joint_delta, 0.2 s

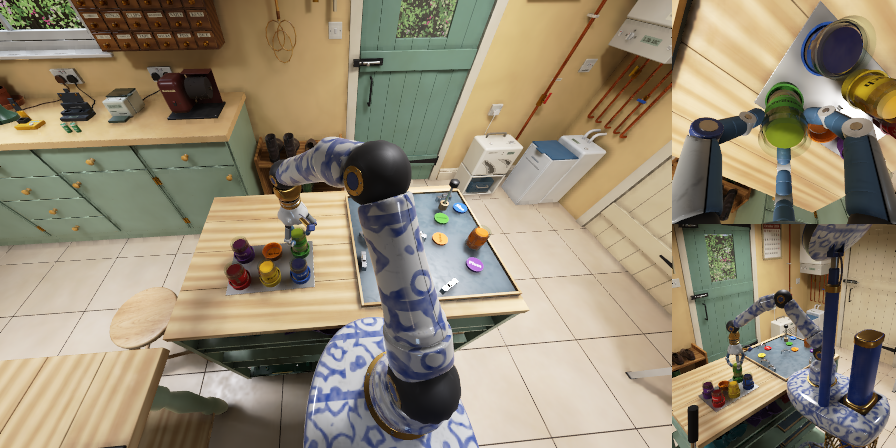R joints -13 38 21 91 -17 53 -57, 511 238 113, 1 0 -100, -13 99 -1, 50, tips 0 -33 146, 29 16 146, -28 16 146. Torso joints 582. Base. Head -4 50. Camera 17 145 742, 64 -5 -77, -8 -100 0

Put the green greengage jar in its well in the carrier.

R505500502502503496495486t500514496i481490492m519492493 B500500500
